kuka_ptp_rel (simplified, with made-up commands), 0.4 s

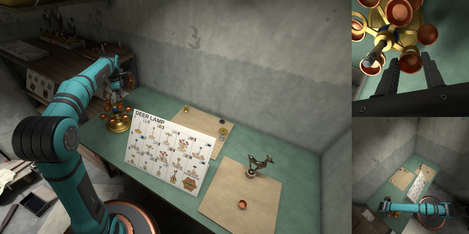R joints -14 2 96 0 82 75, 664 152 191, 0 0 -100, 87 49 0, 35. Camera -76 -372 805, 72 16 -67, 24 -97 2

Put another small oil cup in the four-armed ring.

PTP_REL {A1 0.20, A2 -0.02, A3 0.07, A4 0.00, A5 -0.05, A6 -0.20}
GRIP(24.0)
